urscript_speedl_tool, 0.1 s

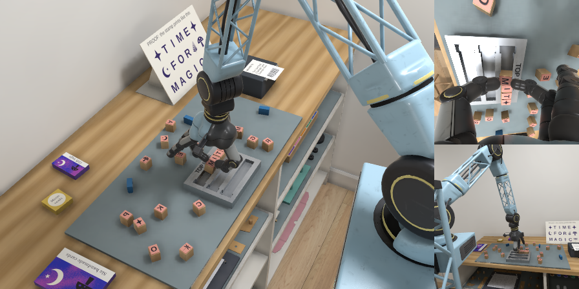R -15 936 953, -8 99 10, -87 -12 48, 18, tips 0 -24 158, 30 107 171, 0 18 160, -30 106 171. Base. Camera 996, 0 67 74, 100 0 0

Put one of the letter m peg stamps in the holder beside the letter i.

speedl(in_tool([-0.005, 0.014, 0.014, 0.41, -0.03, -0.03]), a=5)
rq_move(248)
set_thumb([0.000, 0.000, 0.000])
set_index([0.000, 0.000, 0.000])
set_middle([0.000, 0.000, 0.000])
set_ring([0.000, 0.000, 0.000])
set_base([0.000, 0.000, 0.00])
